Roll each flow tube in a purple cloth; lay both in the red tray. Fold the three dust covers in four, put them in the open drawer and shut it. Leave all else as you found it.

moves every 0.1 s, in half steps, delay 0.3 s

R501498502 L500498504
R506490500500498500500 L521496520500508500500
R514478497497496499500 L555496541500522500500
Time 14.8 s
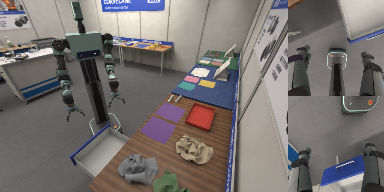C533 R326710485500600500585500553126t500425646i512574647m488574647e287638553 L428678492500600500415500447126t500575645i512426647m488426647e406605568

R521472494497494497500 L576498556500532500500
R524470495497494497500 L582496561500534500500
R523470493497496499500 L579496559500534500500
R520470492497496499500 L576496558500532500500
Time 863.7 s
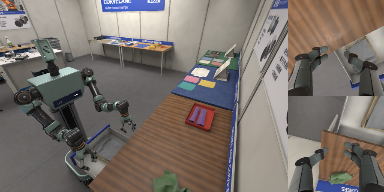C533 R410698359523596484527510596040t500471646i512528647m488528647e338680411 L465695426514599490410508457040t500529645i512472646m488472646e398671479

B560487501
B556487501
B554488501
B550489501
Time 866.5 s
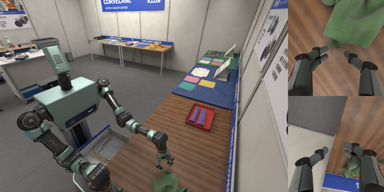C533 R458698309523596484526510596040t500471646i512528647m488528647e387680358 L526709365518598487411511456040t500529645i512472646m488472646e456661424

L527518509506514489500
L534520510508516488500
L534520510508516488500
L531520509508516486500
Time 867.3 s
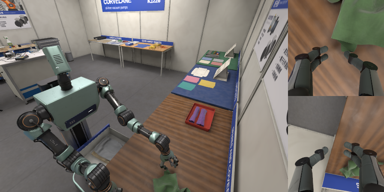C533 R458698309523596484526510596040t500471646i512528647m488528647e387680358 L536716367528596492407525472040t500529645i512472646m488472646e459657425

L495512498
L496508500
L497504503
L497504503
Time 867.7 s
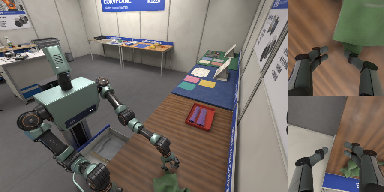C533 R458698309523596484526510596040t500471646i512528647m488528647e387680358 L538720367530595492407527474040t500529645i512472646m488472646e460655424

L497504503
hold
Lt500501501
hold
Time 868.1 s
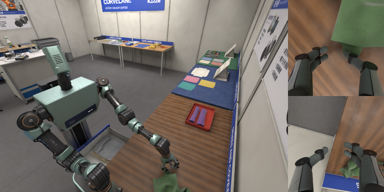C533 R457697310523596484526510596040t500471646i512528647m488528647e387680358 L537721366530595492407527474039t500528645i512472646m488472646e461655424

hold
L501504508t500502501
L504504511
L503504514
L504506516t500503501
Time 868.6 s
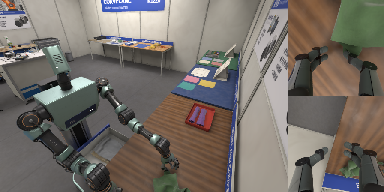C533 R457698310523596484526510596040t500471646i512528647m488528647e387680358 L537721366530595492407527474039t500528645i512472646m488472646e461654424

R499498503 L506506521
L510506526
L511506528
L511506528
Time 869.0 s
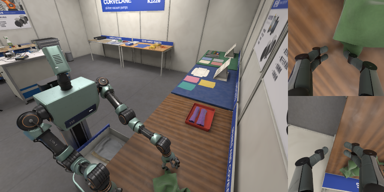C533 R457698309523596484526510596040t500471646i512528647m488528647e387680358 L539721368530595491407527474039t500528645i512472646m488472646e461655425

L511506528
L511506528t500503501
L513506529
L512506525
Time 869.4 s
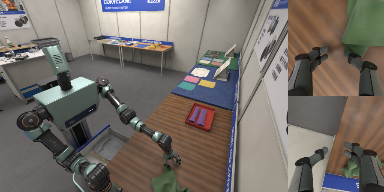C533 R457698310523596484526510596040t500471646i512528647m488528647e387680358 L542721373530595491407527474040t500529645i512472646m488472646e462656428

L505506517
Lt500502501
hold
hold
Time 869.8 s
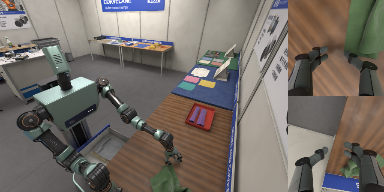C533 R457698310523596484526510596040t500471646i512528647m488528647e387680358 L545721377530595491407527474040t500529646i512472646m488472646e464657430

L499506509
L503506518
L509506529
L512506536
L512506536
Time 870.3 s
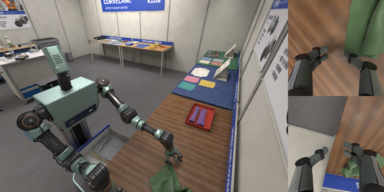C533 R457698310523596484526510596040t500471646i512528647m488528647e387680358 L545721378530595491407527474041t500530646i512472646m488472646e464658431

L512506536
L514506535
L511506534t500501500
L511506534
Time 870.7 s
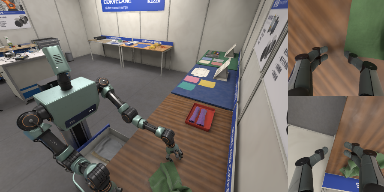C533 R457698310523596484526510596040t500471646i512528647m488528647e387680358 L548721384530595491407527474041t500530646i512472646m488472646e465660434

L511506534
L513506534
L513504534
L510504532
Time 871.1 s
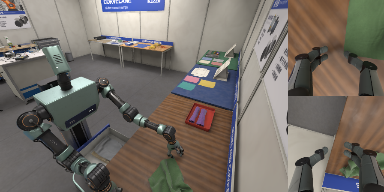C533 R457698310523596484526510596040t500471646i512528647m488528647e387680358 L552721391530595491407527474040t500529645i512472646m488472646e466661438

L506504521
L500504511
hold
Lt500502501
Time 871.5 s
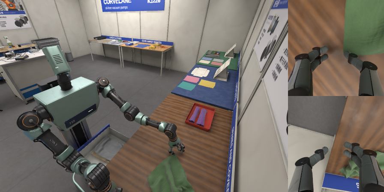C533 R457698310523596484526510596040t500471646i512528647m488528647e387680358 L555721397530595491407527474040t500529645i512472646m488472646e468661442

hold
hold
L494504511
L489504521
L489506526
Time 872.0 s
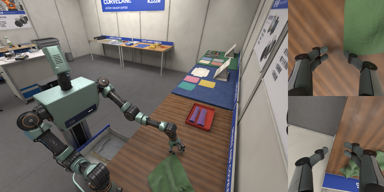C533 R457698310523596484526510596040t500471646i512528647m488528647e387680358 L555721397530595491407527474040t500529646i512472646m488472646e468662442

L489504528
L487504528
L486504525
L485504523
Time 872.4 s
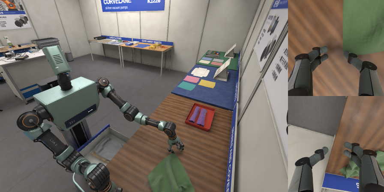C533 R458698310523596484526510596040t500471646i512528647m488528647e387680358 L554721400530595491407527474039t500528646i512472646m488472646e467665445

L482504524
L482504524t500503500
L481504522
L478504521
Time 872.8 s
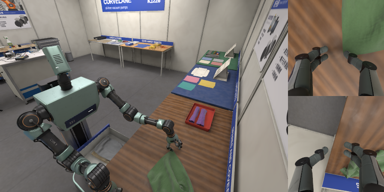C533 R458698310523596484526510596040t500471646i512528647m488528647e387680358 L552721405530595491407527474039t500528646i512472646m488472646e465670449

L478504521
L479502523t500504501
L481502522
hold
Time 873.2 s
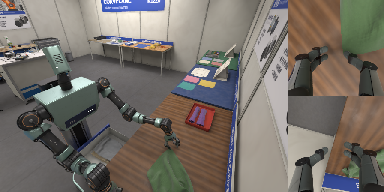C533 R458698310523596484526510596040t500471646i512528647m488528647e387680358 L548721409530595491407527474039t500529645i512472646m488472646e462674454

L493504505
hold
hold
L496496501t500507501i500497500m500497500
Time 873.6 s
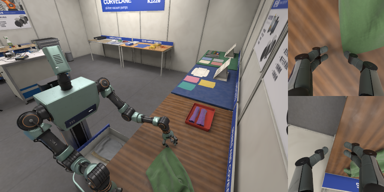C533 R457698310523596484526510596040t500471646i512528647m488528647e387680358 L545721413530595491407527474040t500529645i512472646m488472646e459677457

L496490501t500508501
L496486500i500497500
L495484498t500501500
L490486491500490506500t500497499
L483492483501480513500
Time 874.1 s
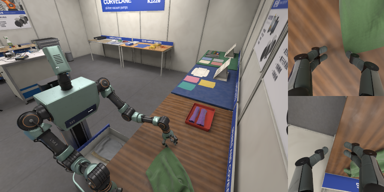C533 R458698310523596484526510596040t500471646i512528647m488528647e387680358 L545720413530595492407527474048t500535646i512470647m488470646e459677457

L479496480501476514500
L480498482502474516500
L482496481502474516500
L483496483501476514500
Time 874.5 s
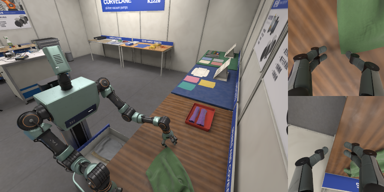C533 R458698310523596484526510596040t500471646i512528647m488528647e387680358 L542718411525597495409522466048t500534645i512469646m488469646e460676454

L481496484501476514500
L480496482501476514500
L480496482501476514500
L481498484501476514500
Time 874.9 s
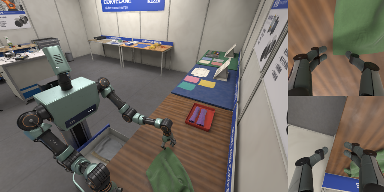C533 R458698310523596484526510596040t500471646i512528647m488528647e387680358 L539718407514599500415512449047t500533645i512469646m488469646e462671448

L485504489499480509500
L491510493500484504500
L492514497499486503500
L494512496498488501500
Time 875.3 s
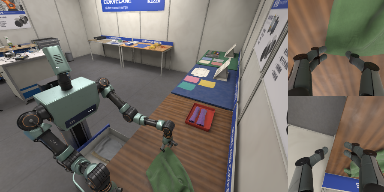C533 R458698310523596484526510596040t500471646i512528647m488528647e387680358 L535718403503600502425504434047t500533645i512469646m488469646e465666443

L495510498498492501500
L496506500
L499502503
L499504503
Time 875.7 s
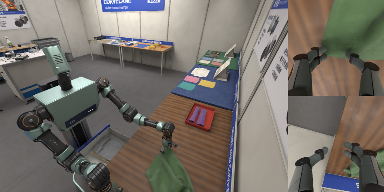C533 R458698310523596484526510596040t500471646i512528647m488528647e387680358 L534721401501600502432502427047t500533645i512469646m488469646e465666442

L498504501
L498502501
hold
hold
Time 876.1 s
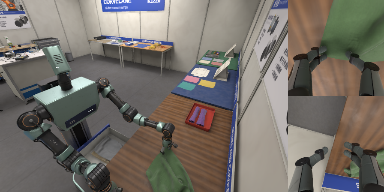C533 R458698310523596484526510596040t500471646i512528647m488528647e387680358 L534723402500600501432501426047t500533645i512469646m488469646e465666442

L498500501t500495500i500505500m500504500
hold
L496500500m500504500
Lt500495500i500505500m500504500
Lm500504500
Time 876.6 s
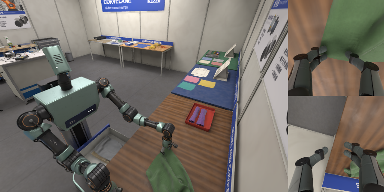C533 R458698310523596484526510596040t500471646i512528647m488528647e387680358 L534723402501600502432502426044t500531645i512470646m488471646e465665442

Lt500495500i500504500m500504500
Lt500495500i500504500m500504500
Lt500495500i500504500m500504500
Lt500495500i500504500m500504500
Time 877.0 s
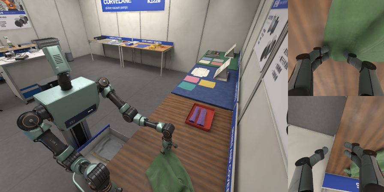C533 R458698310523596484526510596040t500471646i512528647m488528647e387680358 L534723401501600501432502426034t500526645i512475646m488475646e465666442

Lt500495500i500504500m500504500
Lt500495500i500504500m500504500
Lt500495500i500504500m500504500
Lt500495500i500504500m500504500
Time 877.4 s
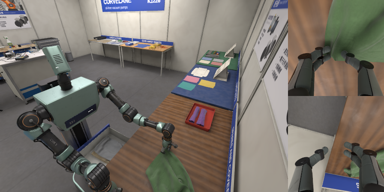C533 R458698310523596484526510596040t500471646i512528647m488528647e387680358 L533723401501600501432501426025t500521645i512479646m488479646e465666442

Lt500495500i500504501m500504501
Lt500495500i500504501m500504501
Lt500494500i500505500m500504500
Lt500494500i500506500m500506500
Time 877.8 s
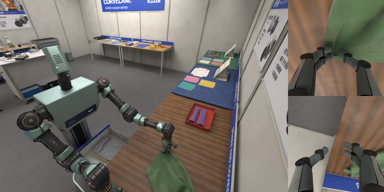C533 R457698310523596484526510596040t500471646i512528647m488528647e387680358 L533723401500600501432501426015t500516646i512483646m488484646e465666442

Lt500494500i500506500m500506500
Lt500494500i500506500m500505500
Lt500493500i500506500m500506500
Lt500493499i500507499m500506499
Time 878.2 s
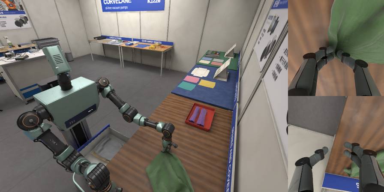C533 R458698310523596484526510596040t500471646i512528647m488528647e387680358 L534723401501600501432501426005t500511646i512488647m488489647e465666442

Lt500497498i500503499m500507499
Lt500495497i500504498m500504498
Lt500484493i500512495m500512495
Lt500475487i500519491m500518491
Lt500469482i500524488m500523488
hold
